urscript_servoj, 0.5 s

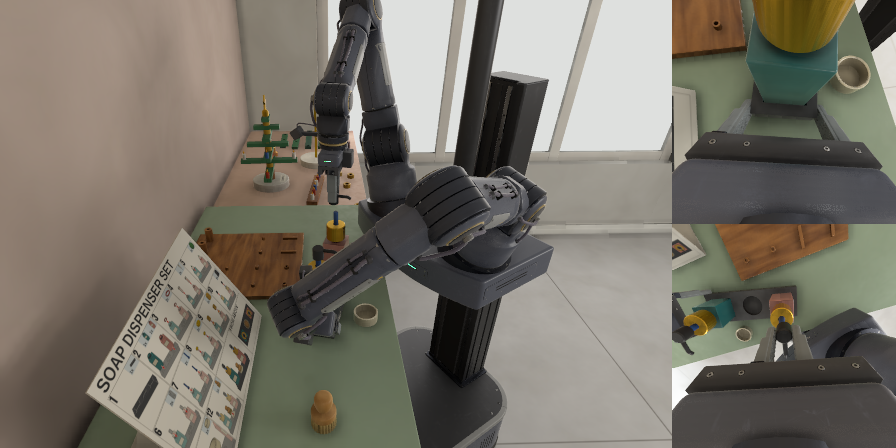R joints -40 8 -7 124 -18 61 87, 296 -105 239, 0 -1 -100, -70 -72 1, 23. L joints 10 65 17 80 -6 63 -125, 448 59 24, -45 -46 -76, -71 70 0, 88. Torso joints 520. Base. Camera 768 644 672, -47 -73 -50, -84 54 0
servoj([-0.6913, 0.1361, -0.1284, 2.1593, -0.3224, 1.0675, 1.5207]) # right
rq_move(202) # right
servoj([0.1737, 1.1369, 0.2947, 1.4003, -0.0988, 1.1022, -2.1796]) # left
rq_move(52) # left
set_torso([0.520])
set_base([0.000, 0.000, 0.0000])

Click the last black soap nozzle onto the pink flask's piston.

servoj([-0.6938, 0.1682, -0.1281, 2.1826, -0.3197, 1.0091, 1.5715]) # right
rq_move(225) # right
servoj([0.1735, 1.1357, 0.2949, 1.4019, -0.0989, 1.1013, -2.1800]) # left
rq_move(68) # left
set_base([0.000, 0.000, 0.0001])
